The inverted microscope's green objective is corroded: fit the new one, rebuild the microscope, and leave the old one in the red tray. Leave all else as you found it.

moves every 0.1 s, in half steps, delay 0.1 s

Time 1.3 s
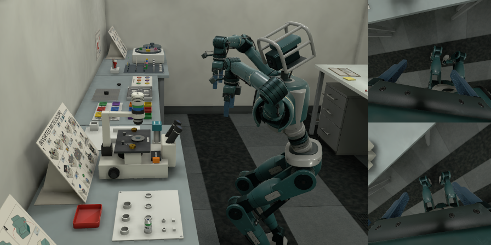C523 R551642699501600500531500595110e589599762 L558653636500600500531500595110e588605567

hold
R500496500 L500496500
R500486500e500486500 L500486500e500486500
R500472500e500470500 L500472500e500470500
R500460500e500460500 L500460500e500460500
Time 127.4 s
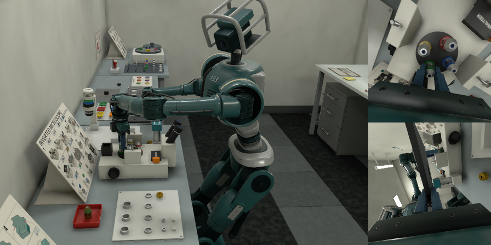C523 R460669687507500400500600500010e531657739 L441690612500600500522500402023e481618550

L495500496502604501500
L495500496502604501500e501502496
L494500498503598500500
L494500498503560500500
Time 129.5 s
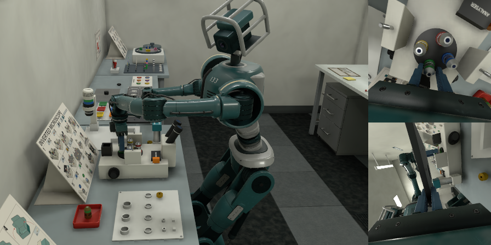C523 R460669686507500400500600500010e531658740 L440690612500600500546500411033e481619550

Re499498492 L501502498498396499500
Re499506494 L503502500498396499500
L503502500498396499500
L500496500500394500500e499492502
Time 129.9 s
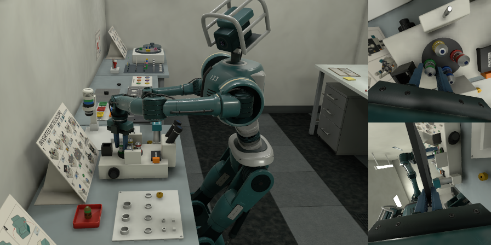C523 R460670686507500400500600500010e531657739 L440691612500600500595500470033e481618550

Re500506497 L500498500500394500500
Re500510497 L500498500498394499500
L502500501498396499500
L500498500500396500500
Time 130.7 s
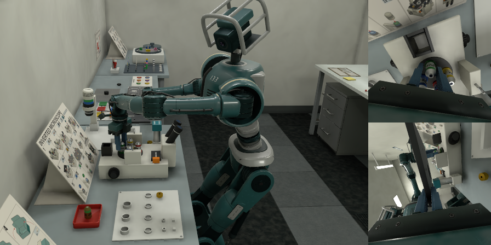C523 R460669686507500400500600500010e531657739 L440691612500600500528500596033e481617550

Re500504497 L500500500500396500500
Re500506497 L500498500498396499500
Re501508496 L501498498498394499500
L501498498499394502500
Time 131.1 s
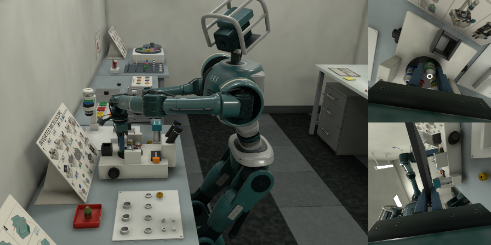C523 R460669686507500400500600500010e531657740 L440691612501600500452500588033e481615551

L501500498500396500500
Re498506496 L500500500500402500500e500494503
Re500506497 L500500500500438500500
Re501506496 L500498500500478500500
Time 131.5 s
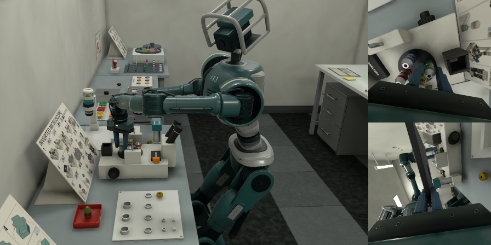C523 R460669686507500400500600500010e531657740 L440691612500600500406500533033e481614551

Re501508496
L500500500500500500481
L502500501
hold
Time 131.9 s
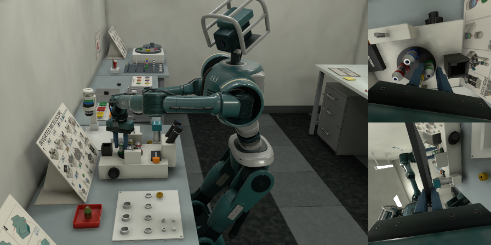C523 R460669686507500400500600500010e531657740 L440691612500600500404500529028e481614551

hold
L498498499500508500500
L498498499500546500500
L498498499502584501500
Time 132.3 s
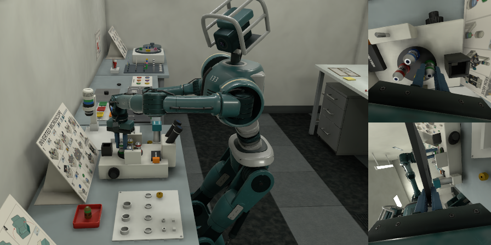C523 R460669686507500400500600500010e531657740 L440691612500600500406500535023e481615551

L498498499502600501500e499500502
Re499506494 L500498500502604501500
L500498500502604501500
L501498498502604501500
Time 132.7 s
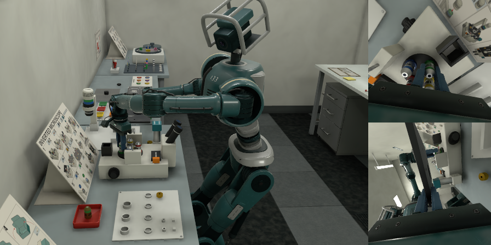C523 R460669686507500400500600500010e531657740 L440691612500600500456500590023e481616551

L501498498502606501500e498506496
L500498497502606501500
L500498497503606500500e500500497
L500498497503604500500
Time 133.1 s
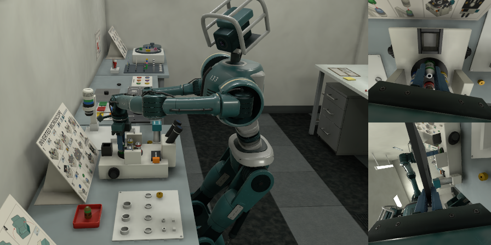C523 R460669687507500400500600500010e531657740 L440691612500600500543500590023e481617551

L501498496502604501500
L501498496503606500500e499500494
L501498496503606500500
L499498494503604500500
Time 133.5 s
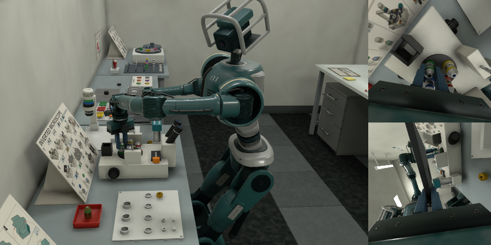C523 R460670686507500400500600500010e531657740 L440691612500600500594500533023e481617551

L499498494503604500500e500500497
Re499504494 L499498494503604500500
L498498493502604501500
L496498495500604500500
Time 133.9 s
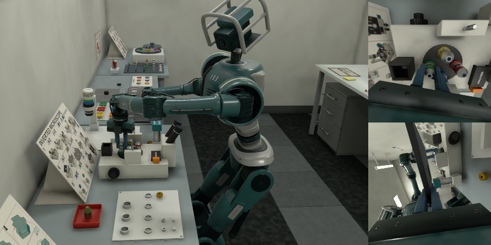C523 R460670686507500400500600500010e531657739 L440691612500600500594500465023e481618550

L496498495500602500500e501498498
Re500506497 L496498495502604501500
Re500506497 L496498495502604501500
Re501508496 L496498495502606501500
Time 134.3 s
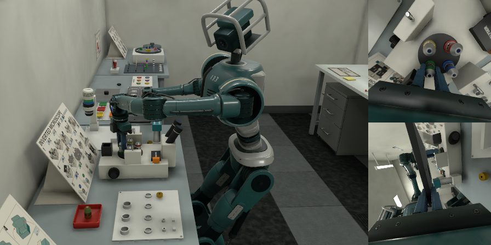C523 R460669686507500400500600500010e531657740 L440691612500600500541500409023e481618550

L495498496502604501500
L495498496502602501500
L495498496502604501500e501500496
L495498496503598500500
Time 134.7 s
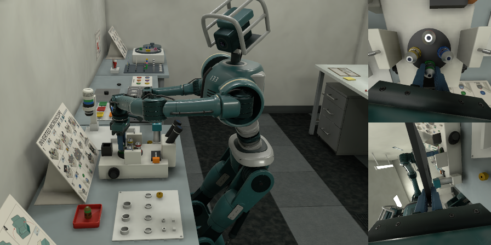C523 R460669686507500400500600500010e531658740 L440691612500600499464500407023e481619550

L497498498503562500500
hold
hold
L496498499502500501500
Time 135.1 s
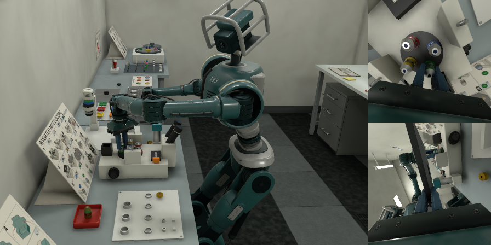C523 R460669686507500400500600500010e531658740 L440691612500600499432500426023e481620550

hold
L496498499502498501510
hold
hold
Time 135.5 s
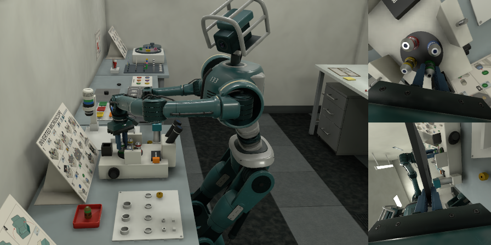C523 R460669686507500400500600500010e531658740 L440691612500600499432500426029e481620550

hold
L503500500500492500500
L503500500500456500500
L500500500500418500500
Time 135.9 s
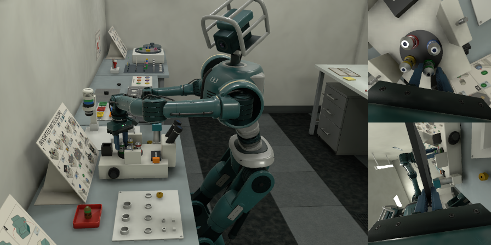C523 R460669686507500400500600500010e531658740 L440691612500600500444500417033e481620550

L500500500500400500500e500498500
L501500498500396500500
L503500500500394500500
L502500501498394499500e499496504
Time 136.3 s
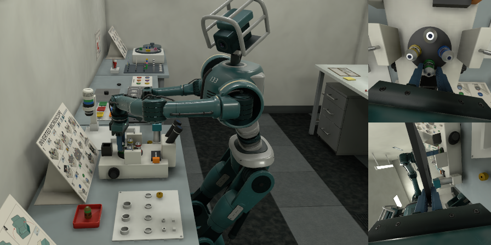C523 R460669686507500400500600500010e531658740 L440691612500600500508500400033e481620549

L500500500498396499500
L500498500500396500500
Re501506496 L501498498500396500500e500494500
L501498498498396499500
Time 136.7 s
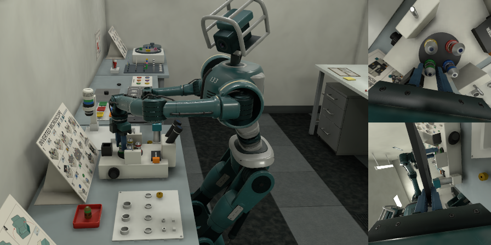C523 R460669686507500400500600500010e531658740 L440691612500600501576500435033e481619550

L500500500498394499500
L502502501500396500500e499496502
L500500500500394500500
L500498500500396500500
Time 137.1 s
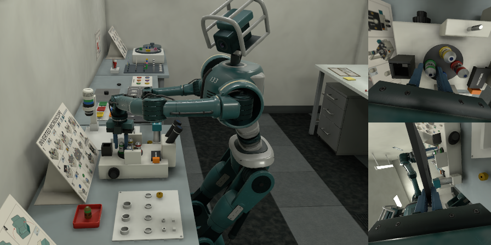C523 R460669686507500400500600500010e531658740 L440691612500600500598500519033e481618550

L503498500498396499500
L503498500498394499500e499494502
L500500500500396500500
L500500500500396500500
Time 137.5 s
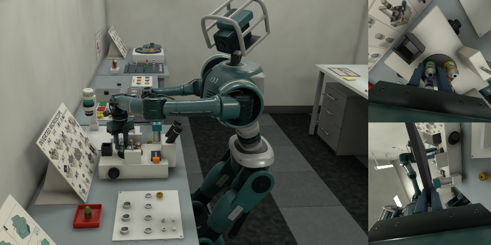C523 R460669686507500400500600500010e531658740 L440691612500600500563500578033e481618550

Re498508496 L501500498498396499500e500494503
L500498500498394499500
L500498500500394500500
Re501506496 L500500500500396500500e500492500
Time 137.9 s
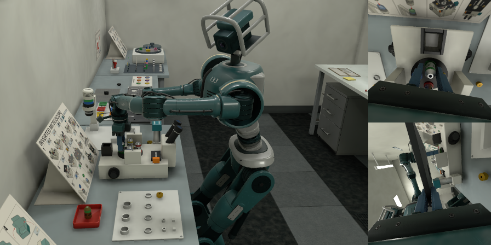C523 R460669686507500400500600500010e531658740 L440691612500600500479500598033e481617550

L501500498500396500500
L502498501500394500500
L501500498498396499500e499494504
L500500500498402499500
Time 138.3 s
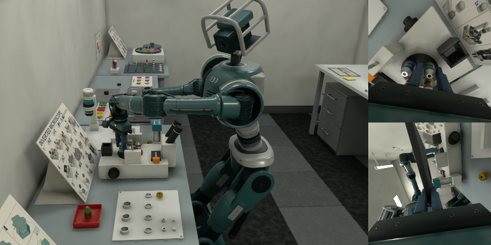C523 R460669686507500400500600500010e531658740 L440691611500600500416500554033e481616551

L500498500500438500500
hold
L501498498500498500500
L502500501500500500481
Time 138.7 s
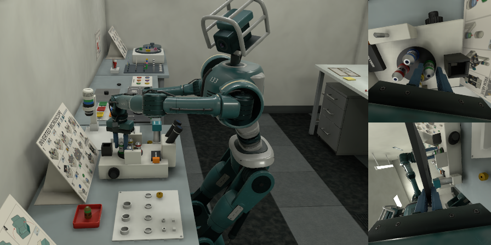C523 R460669686507500400500600500010e531658740 L440691611500600501404500529033e481615551

hold
hold
hold
L498498499500508500500
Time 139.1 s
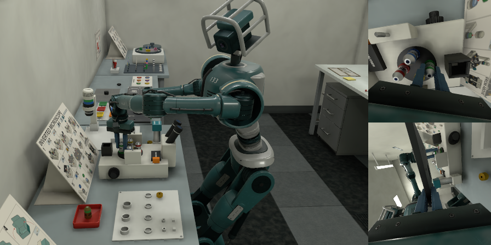C523 R460669686507500400500600500010e531658740 L440691612500600500404500529023e481615551

L498498499500544500500
L498498499502584501500e499500502
L498498499502602501500
L498498499502606501500
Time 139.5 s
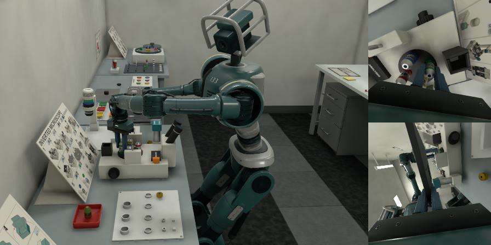C523 R460669686507500400500600500010e531658740 L440691612500600500425500566023e481616551

L498498499502604501500e501506496
L500498497502604501500
L500498497502604501500e501502496
L500498497502606501500
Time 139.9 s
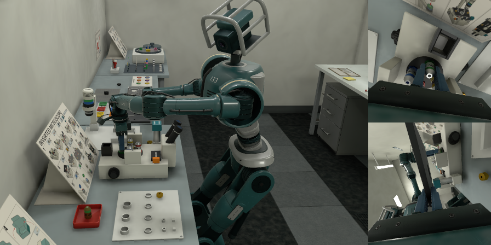C523 R460669687507500400500600500010e531658740 L440691612501600500494500600023e481617551

L500498497502604501500e500502497
L500498497502604501500
L500498497503604500500
L501498496503604500500e501500493
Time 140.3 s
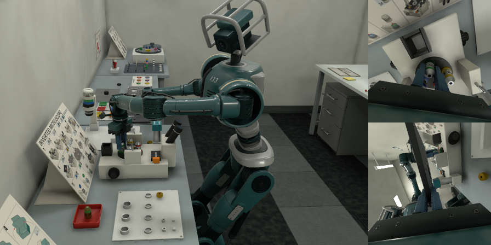C523 R460670686507500400500600500010e531658740 L440691612500600499567500574023e481618551

L499498494503606500500
L499498494503606500500
L499498494503604500500e501498493
L499498494503604500500
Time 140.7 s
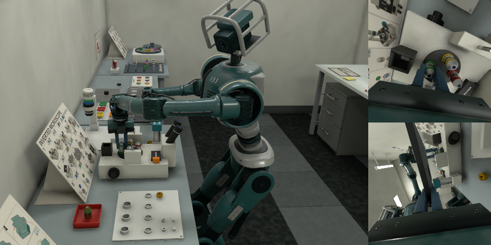C523 R460669686507500400500600500010e531658740 L440691612500600500600500504023e481619550

L498498496503606500500
L496498495502606501500e501502496
L496498495500604500500
L496498495500604500500
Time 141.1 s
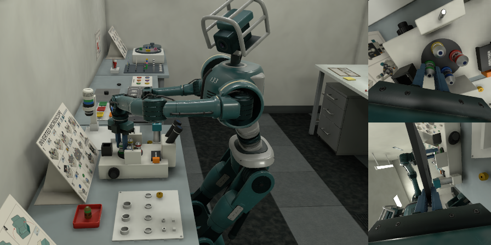C523 R460669686507500400500600500010e531658740 L440691612500600500573500431023e481619550

L496498495502604501500e501498496
L496498495502604501500
L495498496502606501500
L495498496502606501500e500498500
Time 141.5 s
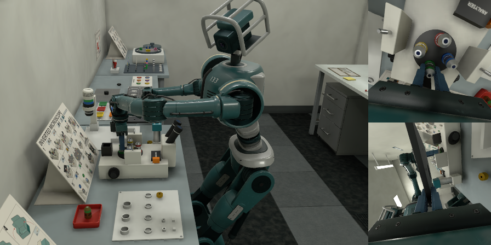C523 R460669686507500400500600500010e531658740 L440691612501600500492500400023e481620550

L495498496502604501500
L497498498502598501500
L497498498502560501500
L497498498503520500500
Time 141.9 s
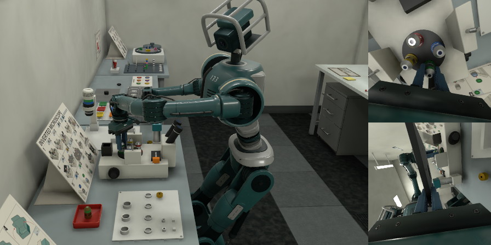C523 R460669686507500400500600500010e531657740 L440691612500600499433500425023e481620550

hold
hold
L496498499502498501510
hold
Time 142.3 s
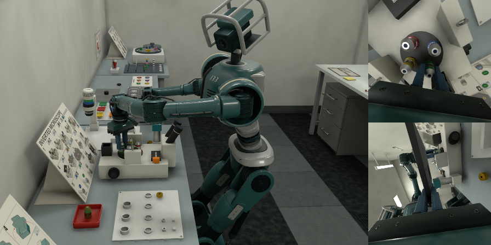C523 R460669686507500400500600500010e531657740 L440691612500600499432499427026e481620550

L498500499
hold
L503500500501492498500
L502500501500456500500
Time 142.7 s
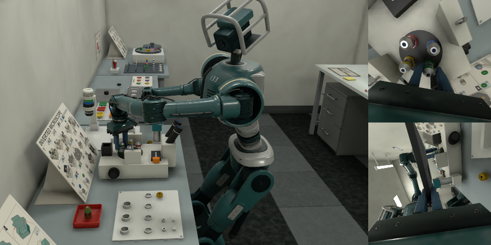C523 R460669686507500400500600500010e531657740 L440691612500600500434500425033e482620550

L502500501500418500500
L502498501500400500500e499498502
L501498498500394500500
L500500500500394500500
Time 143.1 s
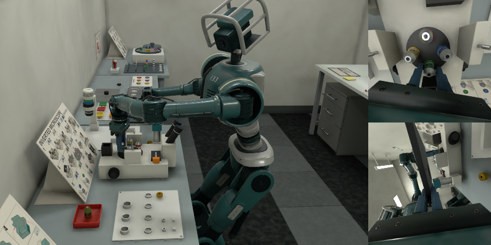C523 R460669686507500400500600500010e531657740 L440691612500600500498500400033e482621549

L500500500498396499500e499498504
L500500500498396499500
L501498498500396500500
L501500498500396500500e500496497
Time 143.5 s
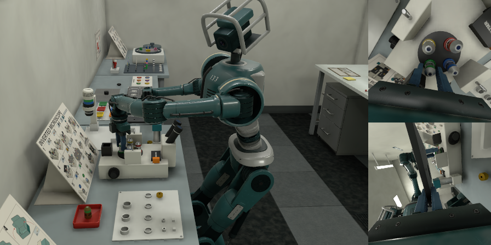C523 R460669686507500400500600500010e531657739 L440691612500600501570500429033e482621549

L500500500498396499500
L502498501498396499500
L503498500498394499500
L501500498498394499500e501498498
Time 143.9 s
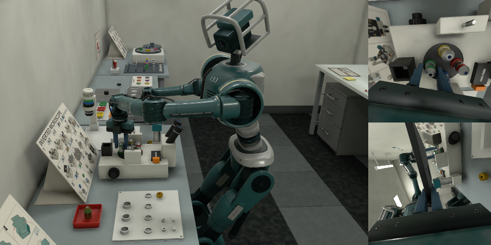C523 R460669686507500400500600500010e531658740 L440691612500600500600500499033e481621550

L500500500500396500500
L500498500500396500500
L501500498498394499500e499494504
L501500498498396499500
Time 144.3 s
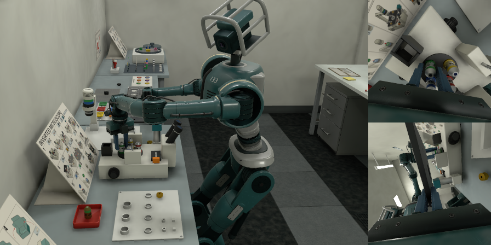C523 R460669686507500400500600500010e531657740 L440691612500600500570499571033e481620550

L500500500500396500500
L500500500500396500500
L500498500498396499500e500498500
L503500500498396499500
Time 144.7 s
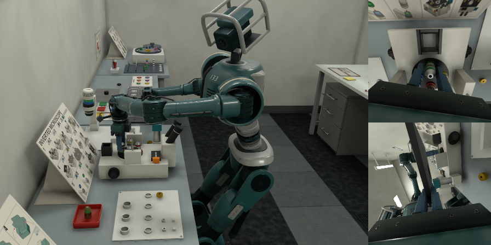C523 R460670686507500400500600500010e531657740 L440691612500600500489500599033e481620550

L502498501498396499500
L500496500500396500500e500492500
L501500498500394500500
L501500498500394500500
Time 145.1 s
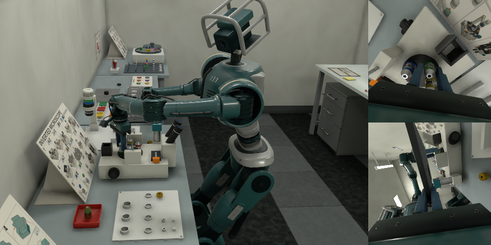C523 R460669686507500400500600500010e531657740 L440691612500600501428500569033e481619550

L502502501498402499500
L500500500498440499500e499494504
hold
hold
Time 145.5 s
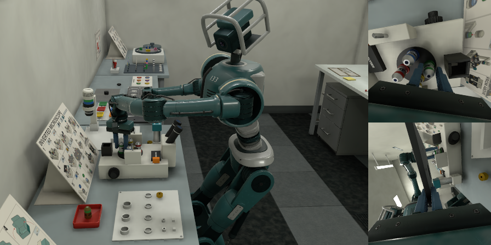C523 R460669686507500400500600500010e531657740 L440691612501600500404501529033e481619550

L502498501500500500481
hold
hold
hold
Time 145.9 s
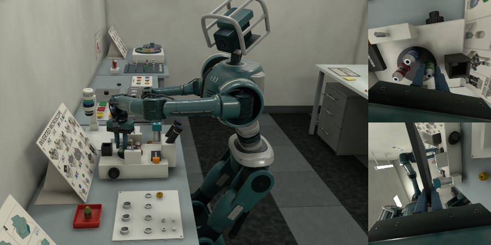C523 R460669686507500400500600500010e531657740 L440691612501600500404501529023e481619550

L498498499500508503500
L498498499502544501500
L498500499502584501500
L498500499502600501500e499502502
